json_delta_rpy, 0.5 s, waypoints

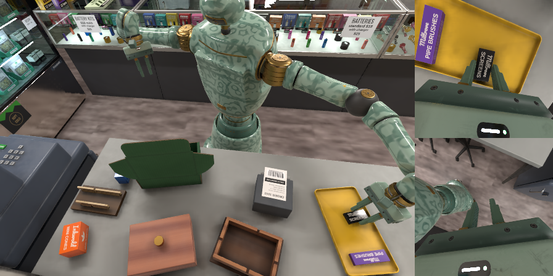R 399 -234 1050, 15 31 -94, 91 -42 0, 26. L 359 723 863, 31 -26 -91, -64 -77 0, 35. Base. Camera 839 537 1601, -45 -44 -78, -64 76 -6

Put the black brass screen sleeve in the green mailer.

{"right": {"position": {"x": 0.1, "y": 0.2, "z": 0.0}, "rotation": {"roll": 0.1, "pitch": -0.1, "yaw": 0.0}}, "left": {"position": {"x": 8.2, "y": -30.3, "z": 64.1}, "rotation": {"roll": 0.2, "pitch": 0.5, "yaw": 0.2}, "grip": 0.30}, "base": {"forward": 0.0, "left": 0.3, "turn_left": 0.0}}
